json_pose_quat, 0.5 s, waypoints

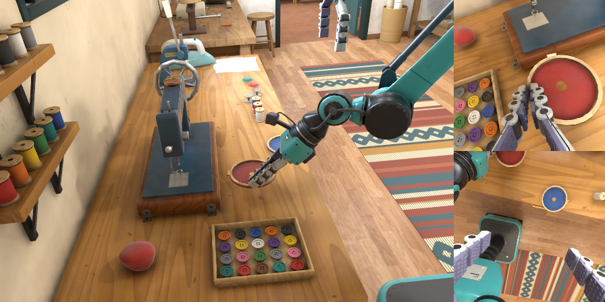R 488 -258 346, 0 0 -100, 0 -100 0, 116. L 704 -84 83, 66 -11 -74, -16 -99 1, 4. Camera 784 621 611, -2 -85 -53, -100 6 -7
{"right": {"position": [0.488, -0.258, 0.346], "rotation": [0.001, 1.000, 0.000, -0.001], "gripper": 0.116}, "left": {"position": [0.704, -0.084, 0.083], "rotation": [0.031, 0.931, -0.072, 0.357], "gripper": 0.004}}

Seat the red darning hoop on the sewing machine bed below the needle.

{"right": {"position": [0.488, -0.258, 0.347], "rotation": [0.001, 1.000, 0.000, 0.000]}, "left": {"position": [0.783, -0.100, 0.093], "rotation": [0.001, 0.936, -0.005, 0.353], "gripper": 0.000}}
